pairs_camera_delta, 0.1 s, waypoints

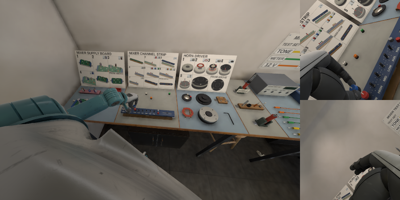R 478 60 199, -82 -50 29, 57 -64 51, 96, tips 15 -12 123, 21 106 124, 4 106 125. L -105 38 666, 1 59 80, -52 69 -51, 2, tips 15 -35 124, 16 -60 125, 7 -45 63. Base. Head 35 50. Camera 640, 0 -64 -77

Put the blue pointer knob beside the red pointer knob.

R: position x=+0 y=+0 z=+0 | L: position x=+25 y=+16 z=+21 rotation rx=-3.5 ry=+3.1 rz=+5.2 grip=-2 thumb thumb_x=+1 thumb_y=-9 thumb_z=-2 index index_x=+1 index_y=+8 index_z=-3 middle middle_x=+0 middle_y=+0 middle_z=+0 | base forward=+0 left=+0 turn_left=+0.0 | head pan=+0.8 tilt=+0.1
